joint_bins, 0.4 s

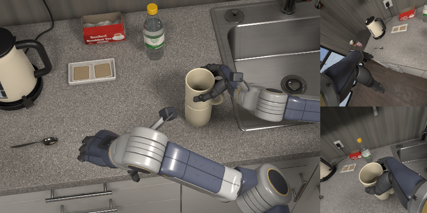R joints 58 54 -81 109 7 -70 123, 602 -232 159, 70 41 -58, 50 -86 -1, 71, tips 15 6 125, 21 91 126, 4 92 125, -13 90 122, -27 85 110. L joints -43 85 48 84 -58 -98 -26, 580 122 294, 0 0 -100, -100 0 0, 96, tips 15 12 123, 21 -106 124, 4 -106 125, -13 -107 122, -28 -104 102. Torso joints 635. Camera 198 399 1212, 36 -41 -84, -79 -62 -3

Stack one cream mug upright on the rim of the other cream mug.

128 128 128 128 128 128 128 149 128 128 128 128 128 128 128 128 128 128 128 128 128 128 128 128 129 128 127 128 128 128 255 128 128 128 128 128 128 128 128 128 128 128 128 128 128 128 127
